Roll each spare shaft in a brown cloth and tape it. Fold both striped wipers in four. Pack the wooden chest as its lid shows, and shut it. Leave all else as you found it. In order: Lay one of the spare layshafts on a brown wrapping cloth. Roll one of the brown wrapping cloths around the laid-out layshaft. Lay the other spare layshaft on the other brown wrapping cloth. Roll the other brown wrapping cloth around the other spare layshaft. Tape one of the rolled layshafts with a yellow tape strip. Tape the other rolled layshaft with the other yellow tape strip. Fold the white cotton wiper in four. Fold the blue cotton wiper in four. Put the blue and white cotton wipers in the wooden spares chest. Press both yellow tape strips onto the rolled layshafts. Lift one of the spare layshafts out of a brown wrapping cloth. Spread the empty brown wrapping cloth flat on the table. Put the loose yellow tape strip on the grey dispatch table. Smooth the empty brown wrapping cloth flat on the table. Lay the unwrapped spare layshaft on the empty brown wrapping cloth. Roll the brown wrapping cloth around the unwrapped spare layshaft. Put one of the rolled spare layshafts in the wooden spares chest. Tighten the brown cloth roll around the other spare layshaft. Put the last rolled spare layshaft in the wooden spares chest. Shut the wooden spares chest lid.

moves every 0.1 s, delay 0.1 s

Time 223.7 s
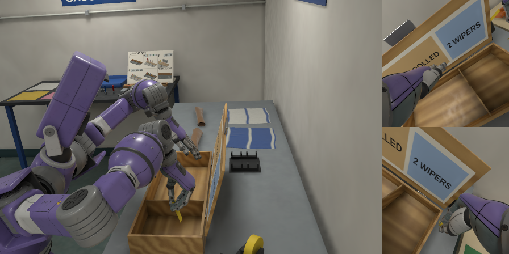C522 R478643459466594502594534492000t516542625i521552626m504545624r487547622e441603392 L471637528466594503406466507030t555396575i527357597m504346602r483355598e433604594

hold
B500501500
B500503500
B499505500
B499506500
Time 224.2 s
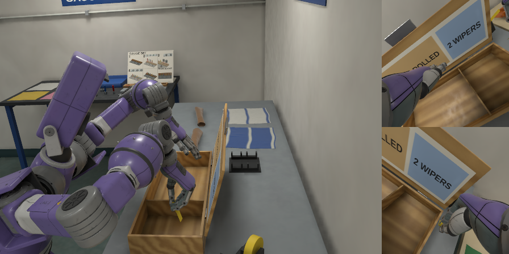C522 R478643460466594503594534492000t516542625i521552626m504545624r487547622e441603392 L471637529466594504406466507030t555396575i527357597m504346602r483355598e433604595

B498508500
B498510500
R500500500 B498512500
B498514500
B497516500
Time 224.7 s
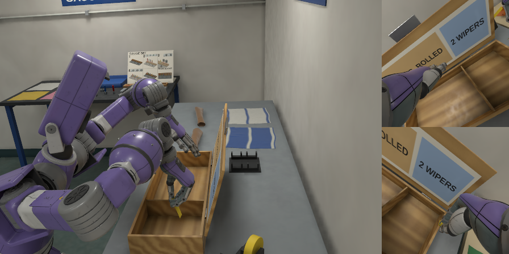C522 R477643466466594503594534492000t516542625i521552626m504545624r487547622e440603398 L471637534466594503406466507030t555396575i527357597m504346602r483355598e432604601

B497518500
B496519500
B496521500
B496522500
B496525499
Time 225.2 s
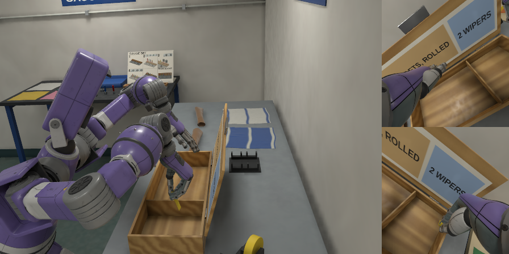C522 R476643475466594503594534492000t516542625i521552626m504545624r487547622e439603406 L470637544466594504406466507030t555396575i527357597m504346602r483355598e432604609

B495526499
B495528500
B495529500
B495530500
B494531500
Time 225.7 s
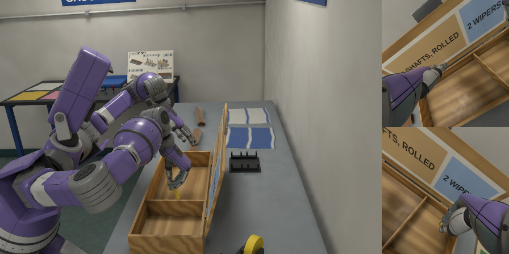C522 R475643489466594503594534492000t516542625i521552626m504545624r487547622e438603420 L468637558466594504406466507030t555396575i527357597m504346602r483355598e430604622

B494533500
B494535500
B494536500
B493537500
B493538499
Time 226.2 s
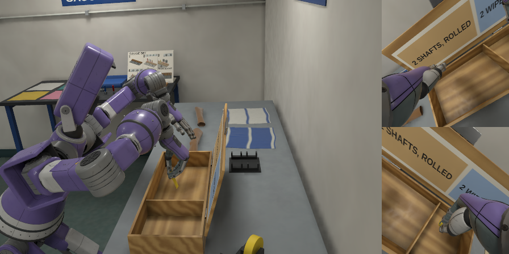C522 R474643509466594503594534492000t516542625i521552626m504545624r487547622e436603441 L467638577466594504406466507030t555396575i527357597m504346602r483355598e429604644

B493538499
B493539500
B493540500
B493541500
B493541499
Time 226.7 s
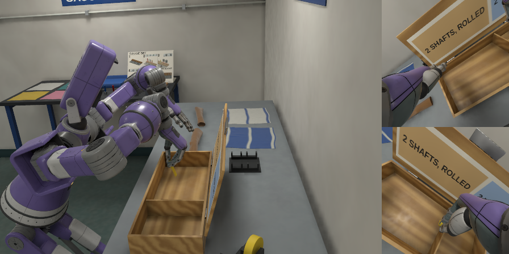C522 R472643527466594503594534492000t516542625i521552626m504545624r487547622e434603457 L465637596466594503406466508030t555396575i527357597m504346602r483355598e427604660

B492542500
B492542500
B492543500
B493543499
B492543500
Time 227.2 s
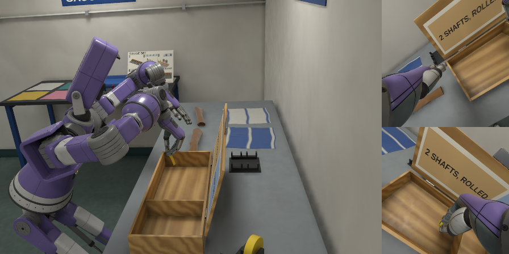C522 R469643549466594503594534492000t516542625i521552626m504545624r487547622e432603479 L463637618466594504406466508030t555396575i527357597m504346602r483355598e425604682

B492544500
B492544500
B492543499
B492542499
B492543500
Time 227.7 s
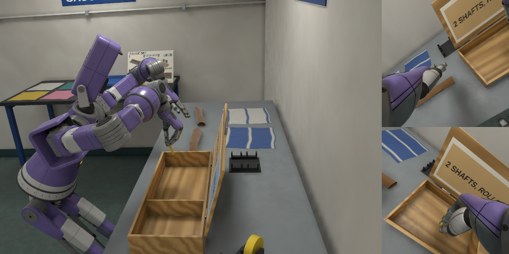C522 R467643571466594503594534492000t516542625i521552626m504545624r487547622e430603502 L461638640466594504406466508030t555396575i527357597m504346602r483355598e423604704

B493543500
B493542500
B493542499
B492541500
B493540500
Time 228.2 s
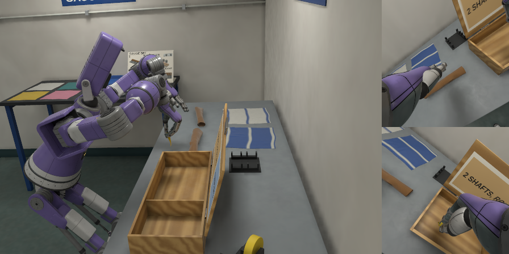C522 R466643593466594503594534491000t516542625i521552626m504544624r487547622e428603524 L459637662466594504406466508030t555396575i527357597m504346602r483355598e422604726

B493540500
B493538500
B493538500
B493537500
B494536499
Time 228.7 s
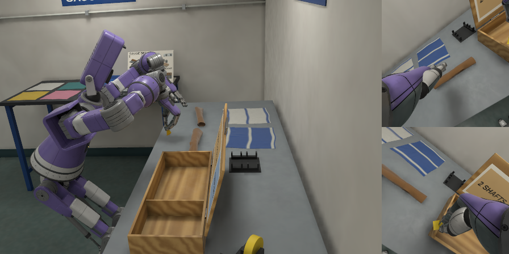C522 R463643615466594503594534492000t516542625i521552626m504544624r487547622e426603548 L457637684466594504406466508030t555396575i527357597m504346602r483355598e419604751

B494534499
B494533500
B494532500
B494531500
B495530500
